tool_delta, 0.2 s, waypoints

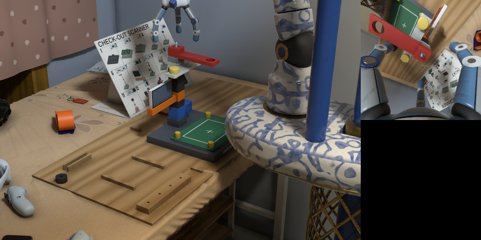R -14 485 1697, 3 100 -4, -83 4 56, 125, tips 0 -70 147, 62 36 147, -61 35 147. Base. Camera 829, 0 42 91, 100 1 0

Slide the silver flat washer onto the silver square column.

R489515493500500502484t500506500i491495500m510494500 B500500500
